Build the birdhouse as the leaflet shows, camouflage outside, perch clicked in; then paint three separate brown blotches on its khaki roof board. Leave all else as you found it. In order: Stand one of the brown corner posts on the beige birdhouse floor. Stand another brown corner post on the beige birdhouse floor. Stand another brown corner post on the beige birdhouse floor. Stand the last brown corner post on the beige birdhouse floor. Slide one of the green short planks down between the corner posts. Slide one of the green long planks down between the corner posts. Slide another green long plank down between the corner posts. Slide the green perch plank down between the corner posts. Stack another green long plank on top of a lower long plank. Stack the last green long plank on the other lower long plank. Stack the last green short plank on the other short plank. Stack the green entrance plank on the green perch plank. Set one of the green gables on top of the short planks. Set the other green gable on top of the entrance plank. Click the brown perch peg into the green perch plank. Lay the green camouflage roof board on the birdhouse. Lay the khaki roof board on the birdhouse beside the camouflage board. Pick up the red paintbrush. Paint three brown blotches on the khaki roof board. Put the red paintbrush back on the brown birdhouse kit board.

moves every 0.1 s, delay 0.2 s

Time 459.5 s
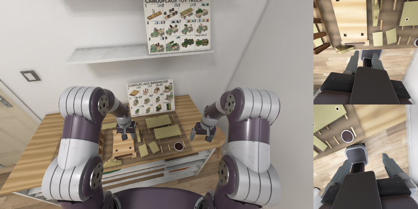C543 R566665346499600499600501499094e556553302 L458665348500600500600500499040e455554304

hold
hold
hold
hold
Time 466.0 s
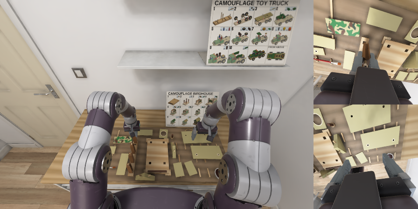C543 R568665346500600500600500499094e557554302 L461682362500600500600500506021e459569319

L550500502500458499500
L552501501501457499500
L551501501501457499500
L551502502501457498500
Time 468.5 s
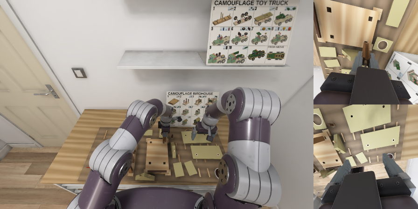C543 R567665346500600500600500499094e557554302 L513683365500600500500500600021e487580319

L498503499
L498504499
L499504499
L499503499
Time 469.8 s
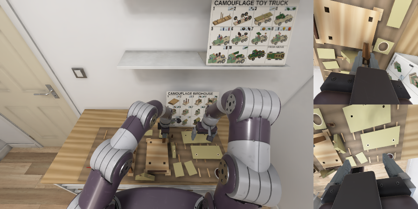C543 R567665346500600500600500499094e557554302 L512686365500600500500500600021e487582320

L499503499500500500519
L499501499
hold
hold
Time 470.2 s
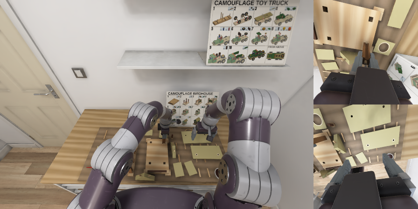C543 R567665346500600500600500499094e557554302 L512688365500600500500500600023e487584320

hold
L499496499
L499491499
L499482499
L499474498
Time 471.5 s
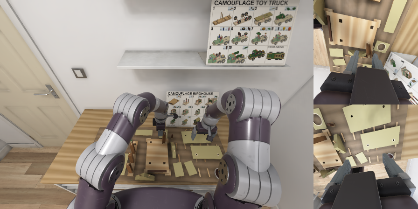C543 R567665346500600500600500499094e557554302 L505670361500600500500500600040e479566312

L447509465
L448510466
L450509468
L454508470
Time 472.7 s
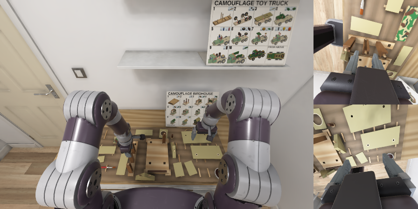C543 R567665347500600500600500499094e557554303 L460678331500600500500500600040e457556303

L499503499
L499508499
L499514499
L499519499
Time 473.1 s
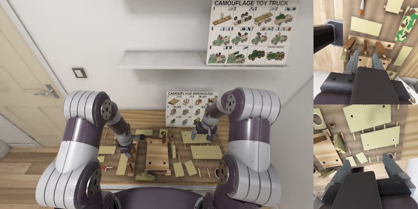C543 R567665347500600500600500499094e557554303 L459678331500600500500500600040e457557303

L499520499
L499518499
L499512499
L499506499500500500460
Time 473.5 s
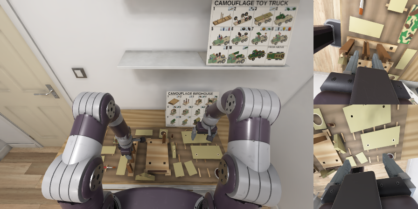C543 R567665347500600500600500499094e557554303 L459686331500600499500501600040e457562309

L500502499
hold
L500500499
hold
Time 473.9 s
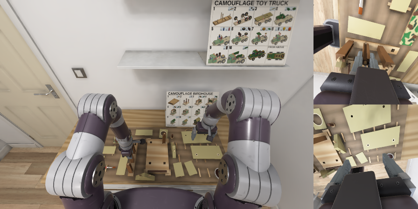C543 R567665347500600500600500499094e557554303 L459689331500600499499501600021e457565311

L500499499
L500497499
L500491499
L501484499
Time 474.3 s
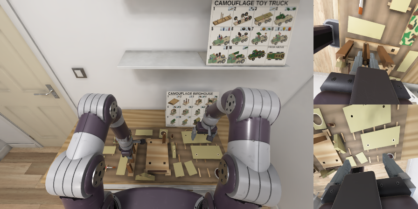C543 R567665347500600500600500499094e557554303 L459689331500600499500501600021e457565311

L506480498
L515480498
L529485497
L542491497
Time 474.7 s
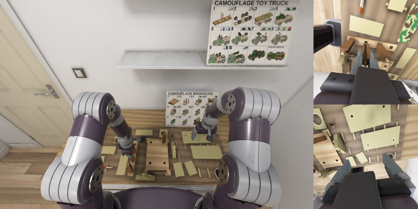C543 R567665347500600500600500499094e557554303 L461683331500600500499500600021e458561307

L554497497
L561500496
L563502494
L562502494
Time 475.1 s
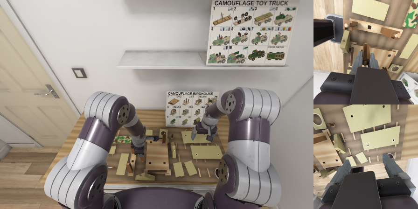C543 R567665347500600500600500499094e557554303 L480680330498600500499500600021e468558303

L556504495
L547505496
L533505496
L519505497
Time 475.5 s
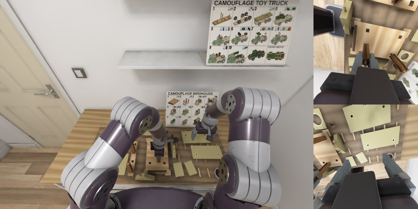C543 R567665347500600500600500499094e557554303 L505681328498600499500501600021e484562301

L508503499
L502501500
hold
hold
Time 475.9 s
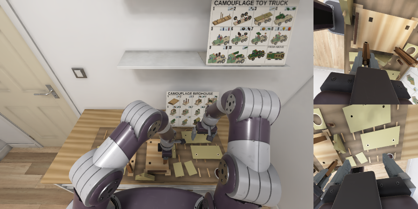C543 R567665347500600500600500499094e557554303 L512683328499600499500501600021e489565301

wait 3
L498500499
L497500499
L497501499
L498502499
L499504499
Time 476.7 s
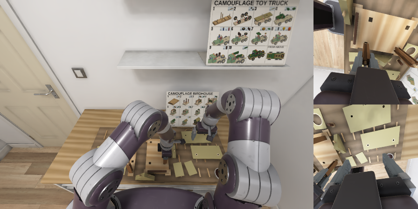C543 R567665347500600500600500499094e557554303 L512683328500600499500501600021e489566301

L499504499
L499503499
L499502499
L499501499
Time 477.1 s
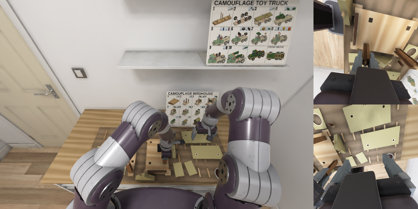C543 R567665347500600500600500499094e557554303 L512685328499600499500501600021e490567302

hold
hold
L499500499
L499501499
L499503499
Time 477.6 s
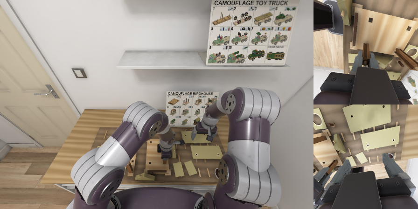C543 R567665347500600500600500499094e557554303 L512686328499600499500501600021e490567302

L499505499
L499505499
L499504499500500499519
hold
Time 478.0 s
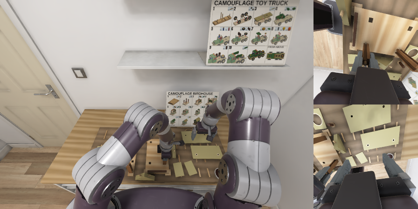C543 R567665347500600500600500499094e557554303 L512688328499600499500501600021e491569303

hold
hold
hold
hold
hold
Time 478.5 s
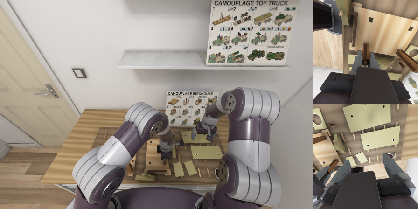C543 R567665347500600500600500499094e557554303 L512688328500600499500501600021e491569304

hold
hold
L500496499
L500491499
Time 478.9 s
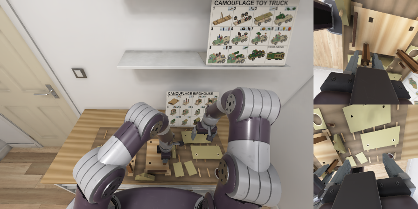C543 R567665347500600500600500499094e557554303 L512689328500600499500501600040e491569303

L499482499
L498474499
L497467500
L495465501
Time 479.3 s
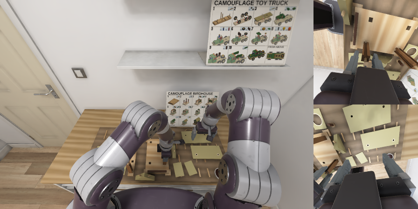C543 R567665347500600500600500499094e557554303 L512683328500600499500501600040e489567302

L485472504
L474482508500500501500
L460495513
L449504517
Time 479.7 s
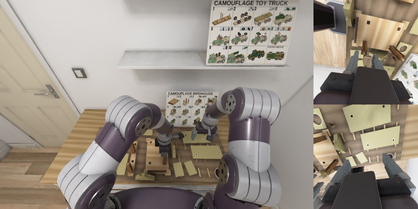C543 R567665347500600500600500499094e557554303 L509672329501600500500500600040e483558297

L444508519
L442509520
L442510519
L443510519
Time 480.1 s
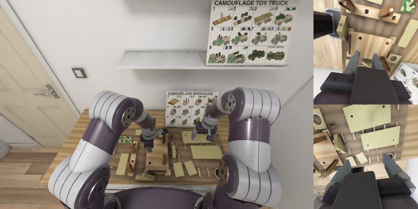C543 R567665347500600500600500499094e557554303 L487672337501600499500501600040e473557301

L451509516
L461507513
L474504508
L486502504
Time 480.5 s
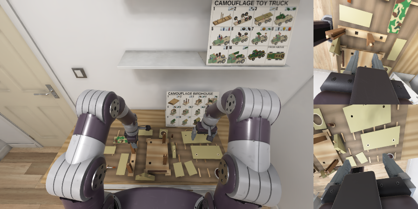C543 R567665347500600500600500499094e557554303 L465677344501600499500501600040e461559308

L494500501
hold
R500499499
L500500499
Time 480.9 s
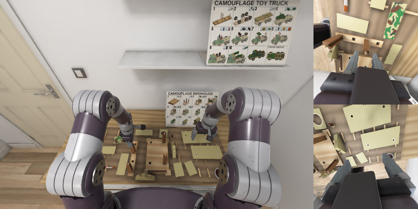C543 R567665346500600500600500499094e557554303 L460678346501600499500501600040e457561310

hold
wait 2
L501500499
hold
L500499499
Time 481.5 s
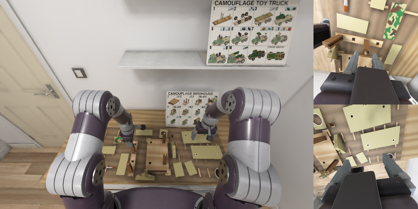C543 R567665347500600500600500499094e557554303 L460678346500600500500500600040e457561310

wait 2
L500503499
L499508499500501500500
L499514499
L499518500
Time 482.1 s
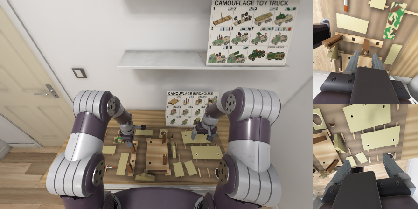C543 R567665347500600500600500499094e557554303 L460678346500600500500500600040e457561310

L499520499
L499518499
L500513499
L500507499501500500460
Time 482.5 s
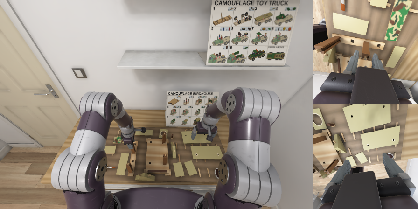C543 R567665347500600500600500499094e557554303 L459685347500600499500501600040e457567314

L500502499
hold
hold
hold
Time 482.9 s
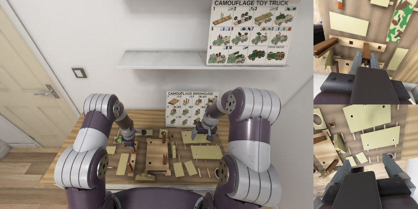C543 R567665346500600500600500499094e557554302 L459690346500600500500500600022e457569316

L500499499
L500496499
L500489499
L500481500500501500500
L503477501500506500500
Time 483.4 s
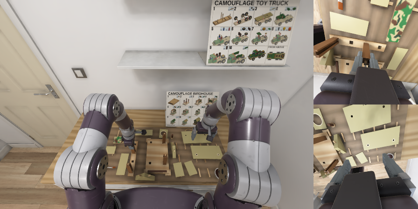C543 R567665346500600500600500499094e557554302 L459689346500600500500500600021e457569316

L508477504500512500500
L515483508500522500500
L520491512500531500500
L525498515499538500500
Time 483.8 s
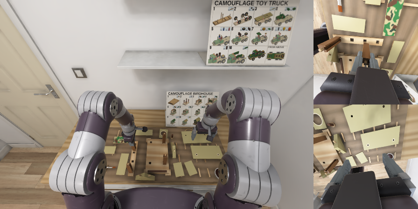C543 R567665347500600500600500499094e557554303 L462680348500600500514500599021e458563312

L527501517500541500500
L528502518500543499500
L529502517500543499500
L528502517501543500500
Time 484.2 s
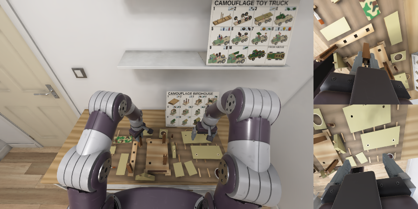C543 R567665346500600500600500499094e557554302 L473679355499600500566501575021e464565314

L527503516501541500500
L523504513500535500500
L518505510500527499500
L510505506501517499500
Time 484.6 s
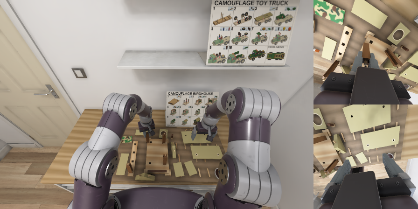C543 R567665346500600500600500499094e557554302 L485681363499600500597501523021e471571317

L504504503501509500500
hold
L500500499
L500499499
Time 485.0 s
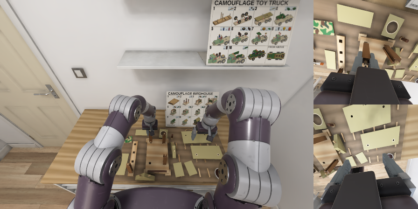C543 R567665346500600500600500499094e557554302 L489683365499600500600501500021e474574320

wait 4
L498499499
hold
hold
hold
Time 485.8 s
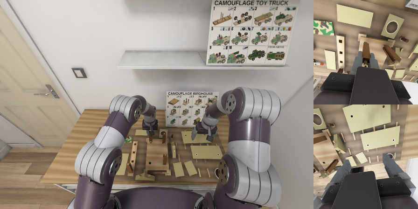C543 R567665346500600500600500499094e557554302 L489683365499600500600501500021e474575320

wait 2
L499501499500500499500
L499503500
L499504500
L499504499
L499504499
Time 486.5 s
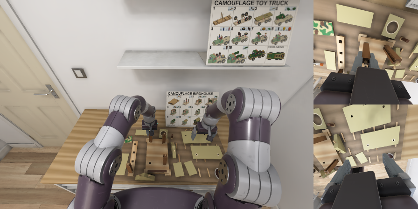C543 R567665346500600500600500499094e557554302 L489684365500600500600500500021e473575320

L499504499
hold
L500501499
hold
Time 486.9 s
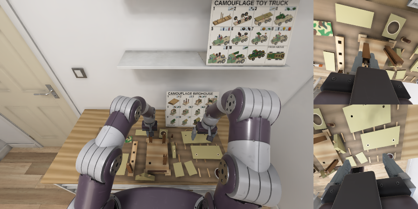C543 R567665346500600500600500499094e557554302 L488686365500600500600500500021e474577321

hold
hold
L499500499
L499501499
L499503499
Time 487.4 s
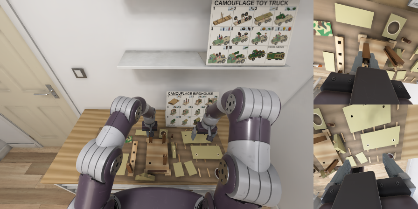C543 R567665346500600500600500499094e557554302 L489686365500600500600500500021e474577321

L500504499
L500504499
L499504499500500500519
hold
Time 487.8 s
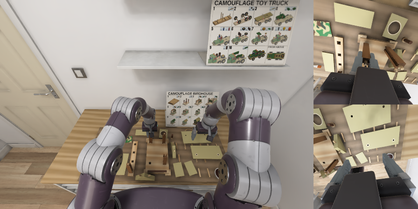C543 R567665346500600500600500499094e557554302 L489688365500600500600500500021e474578322

hold
hold
hold
L500496499
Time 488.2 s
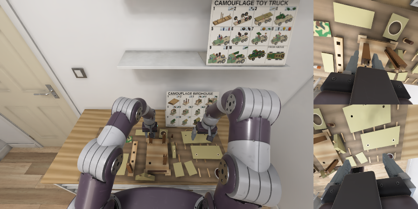C543 R567665346500600500600500499094e557554302 L488689365500600500600500500040e474579322

L500491499
L499482499
L499474499
L499467498
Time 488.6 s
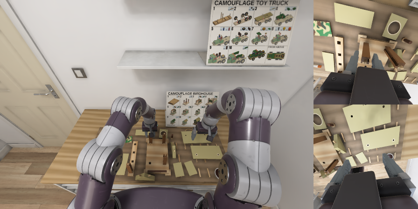C543 R567665346500600500600500499094e557554302 L488687365500600500600500500040e474578321

L497465495
L492471487
L486481477
L479493464
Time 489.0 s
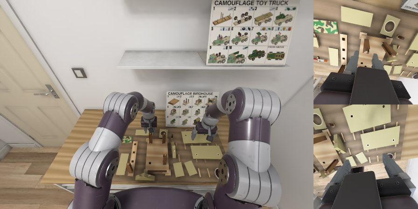C543 R567665346500600500600500499094e557554302 L488673364500600500600500500040e472569316

L473502455
Re500500500 L470507449e486481482
L469509446
L468510446
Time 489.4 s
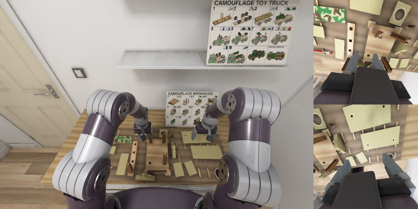C543 R567665346500600500600500499094e557554303 L480671351501600500600499500040e467560307

L468510447
L472509452
L477508460
L484505472
